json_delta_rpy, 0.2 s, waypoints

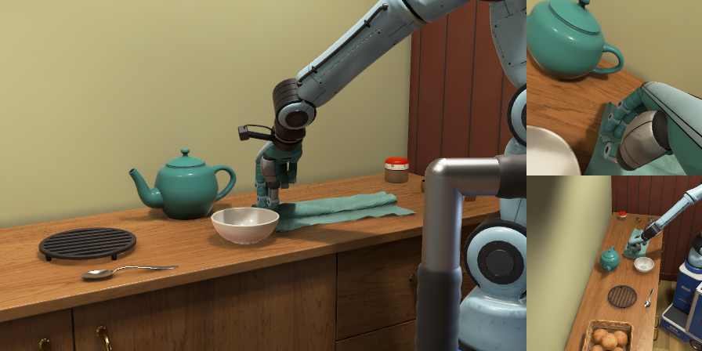R 571 404 37, 0 0 -100, 97 25 0, 14, tips 18 39 148, 28 71 149, 8 72 149, -12 48 78, -26 46 71. Camera -922 397 433, 98 1 -22, 1 -100 -1

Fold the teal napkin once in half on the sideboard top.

{"arm": {"position": {"x": 7.0, "y": 1.4, "z": 26.6}, "rotation": {"roll": -0.1, "pitch": 0.0, "yaw": 0.0}, "thumb": {"thumb_x": 0.0, "thumb_y": -0.5, "thumb_z": -0.1}, "index": {"index_x": 0.0, "index_y": -0.1, "index_z": 0.0}, "middle": {"middle_x": 0.0, "middle_y": -0.2, "middle_z": -0.1}, "ring": {"ring_x": 0.0, "ring_y": 0.1, "ring_z": 0.2}, "little": {"little_x": 0.6, "little_y": 0.4, "little_z": -0.2}}}
